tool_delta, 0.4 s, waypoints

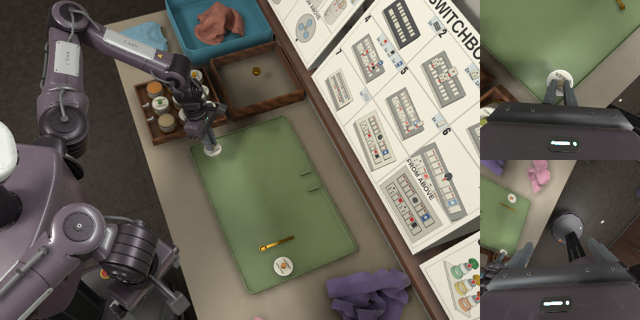R -146 836 202, 0 100 0, -58 0 -81, 110. L -72 1224 734, 29 92 -27, -41 -14 -90, 13. Base. Camera 1327, 1 87 49, 100 -1 0

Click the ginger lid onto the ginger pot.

R500500500 L370459438494500498487 B500500500
